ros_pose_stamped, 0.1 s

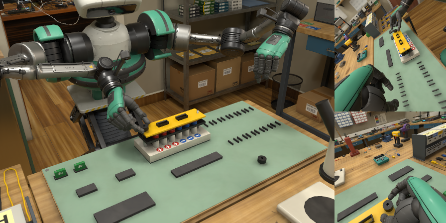R 474 -63 988, 54 53 -65, 70 -71 0, 20, tips 15 22 125, 15 71 125, 6 43 73, -10 39 65, -22 39 58. L 529 334 1063, 0 1 -100, -20 98 1, 11, tips 15 -29 124, 16 -65 126, 6 -43 74, -10 -40 66, -22 -39 60. Base. Camera 1207 -392 1475, -76 43 -49, 50 87 -3
right_pose: {position: {x: 0.4743, y: -0.0634, z: 0.9877}, orientation: {x: -0.841, y: -0.344, z: -0.385, w: 0.158}}
right_gripper: {position: 0.0198}
right_thumb: {thumb_x: 0.0150, thumb_y: 0.0223, thumb_z: 0.1245}
right_index: {index_x: 0.0155, index_y: 0.0710, index_z: 0.1252}
right_middle: {middle_x: 0.0062, middle_y: 0.0433, middle_z: 0.0735}
right_ring: {ring_x: -0.0096, ring_y: 0.0394, ring_z: 0.0645}
right_little: {little_x: -0.0215, little_y: 0.0394, little_z: 0.0578}
left_pose: {position: {x: 0.5288, y: 0.3339, z: 1.0634}, orientation: {x: -0.101, y: 0.995, z: 0.003, w: 0.001}}
left_gripper: {position: 0.0107}
left_thumb: {thumb_x: 0.0147, thumb_y: -0.0287, thumb_z: 0.1244}
left_index: {index_x: 0.0156, index_y: -0.0654, index_z: 0.1255}
left_middle: {middle_x: 0.0062, middle_y: -0.0432, middle_z: 0.0741}
left_ring: {ring_x: -0.0099, ring_y: -0.0404, ring_z: 0.0656}
left_little: {little_x: -0.0216, little_y: -0.0386, little_z: 0.0599}
base: {forward: 0.0000, left: 0.0000, turn_left: 0.000}

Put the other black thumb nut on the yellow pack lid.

right_pose: {position: {x: 0.4754, y: -0.0645, z: 0.9902}, orientation: {x: -0.842, y: -0.346, z: -0.383, w: 0.154}}
right_gripper: {position: 0.0197}
right_thumb: {thumb_x: 0.0150, thumb_y: 0.0233, thumb_z: 0.1245}
right_index: {index_x: 0.0154, index_y: 0.0712, index_z: 0.1255}
right_middle: {middle_x: 0.0062, middle_y: 0.0439, middle_z: 0.0743}
right_ring: {ring_x: -0.0096, ring_y: 0.0404, ring_z: 0.0661}
right_little: {little_x: -0.0215, little_y: 0.0393, little_z: 0.0591}
left_pose: {position: {x: 0.5310, y: 0.3328, z: 1.0620}, orientation: {x: -0.109, y: 0.994, z: 0.003, w: 0.001}}
left_gripper: {position: 0.0133}
left_thumb: {thumb_x: 0.0147, thumb_y: -0.0257, thumb_z: 0.1243}
left_index: {index_x: 0.0146, index_y: -0.0675, index_z: 0.1256}
left_middle: {middle_x: 0.0061, middle_y: -0.0432, middle_z: 0.0743}
left_ring: {ring_x: -0.0100, ring_y: -0.0405, ring_z: 0.0655}
left_little: {little_x: -0.0211, little_y: -0.0389, little_z: 0.0595}
base: {forward: 0.0000, left: -0.0001, turn_left: -0.001}
